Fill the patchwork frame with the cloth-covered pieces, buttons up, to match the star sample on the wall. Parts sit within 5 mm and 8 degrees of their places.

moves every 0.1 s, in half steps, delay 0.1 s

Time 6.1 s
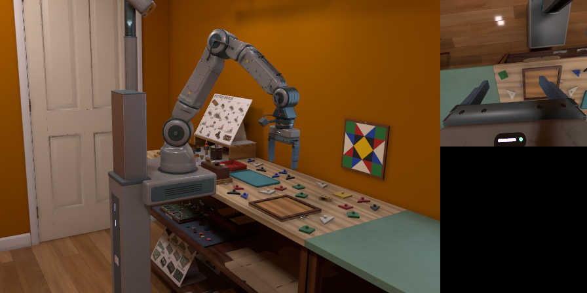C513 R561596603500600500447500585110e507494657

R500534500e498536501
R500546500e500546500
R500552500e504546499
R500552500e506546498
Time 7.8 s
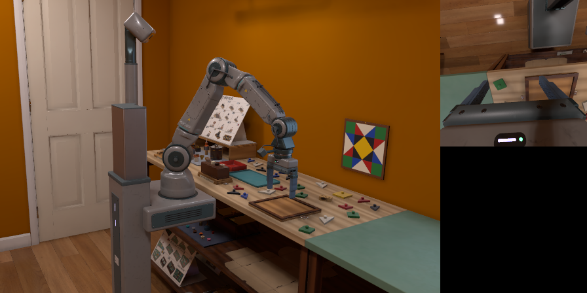C513 R561622602500600500447500585110e507520657

R510488499499500502460
R523488499495498506460
R537498497495494510460
R553512496490492516460
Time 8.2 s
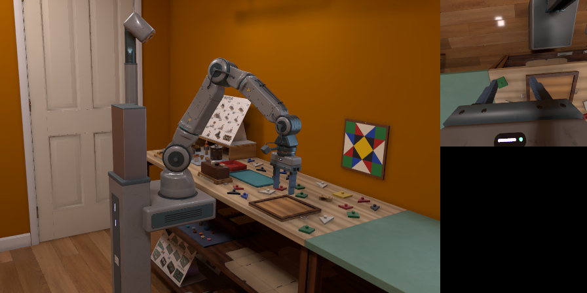C513 R565620602496600497446500584070e511522658

R563526495487492519460
R570544495484490522460
R569556494484488524460
R558566493484488522500
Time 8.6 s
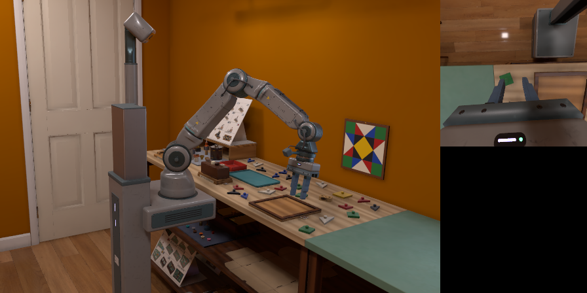C513 R578627601483598488441500580028e524531660

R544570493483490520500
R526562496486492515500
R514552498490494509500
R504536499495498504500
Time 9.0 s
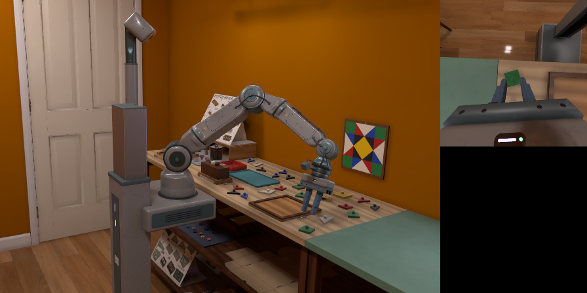C513 R586640600471593476435500576028e539546662

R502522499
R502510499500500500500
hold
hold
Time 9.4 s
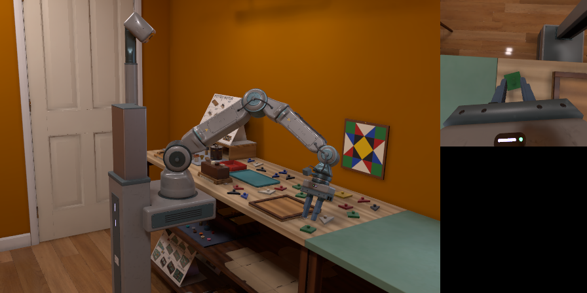C513 R587645600470592475435500576028e542550662

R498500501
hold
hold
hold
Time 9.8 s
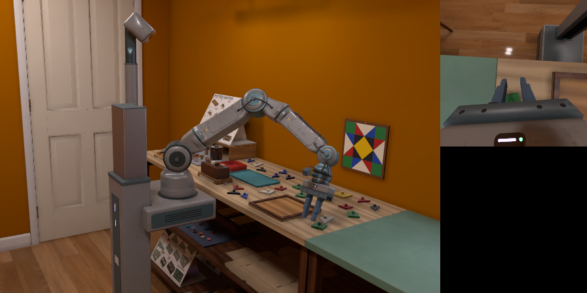C513 R586645600470592475435500576028e542550662

R508506506
R517512509
R523518514
R523518514500502500500
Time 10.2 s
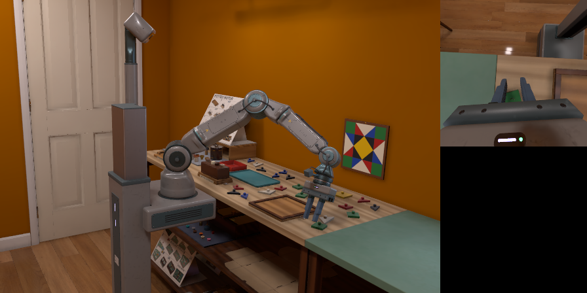C513 R589647602470592475435500576028e544552663

R516518510
R507516502
R499514498
R495512497
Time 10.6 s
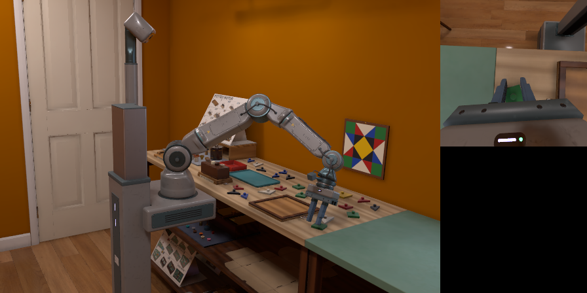C513 R591650602470592475436500577028e546555663

hold
hold
R500500500
R500502500500500500472e502504508
hold
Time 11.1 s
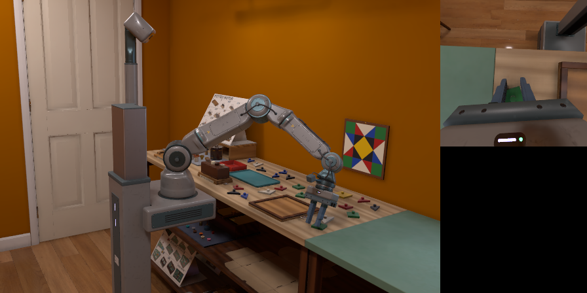C513 R591651602470592475436500577028e546555663

hold
R500498500
hold
hold
hold
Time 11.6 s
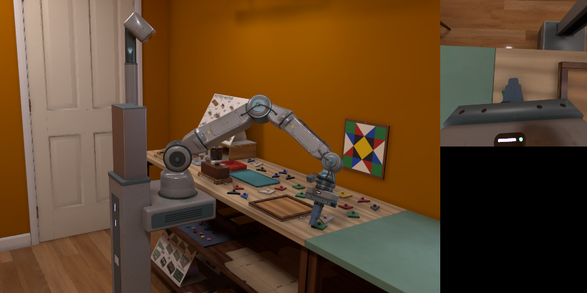C513 R591651602470592475436500577000e546556663

R500500500500500500528
hold
hold
hold
R502494501
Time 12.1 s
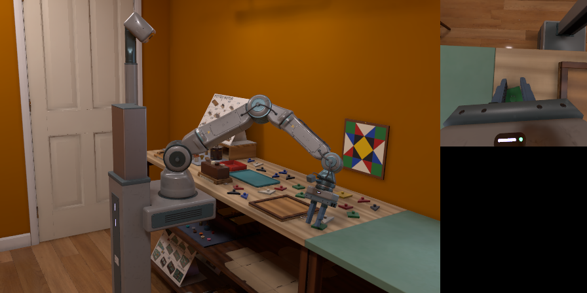C513 R591651602470592475436500577028e546556663

R506484505
R508474506
R509468508
R509474508
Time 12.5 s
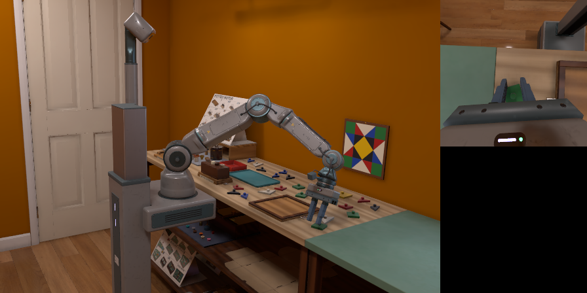C513 R592647603470592475436500577028e545554664

R506484505
R503494503
hold
R500500500
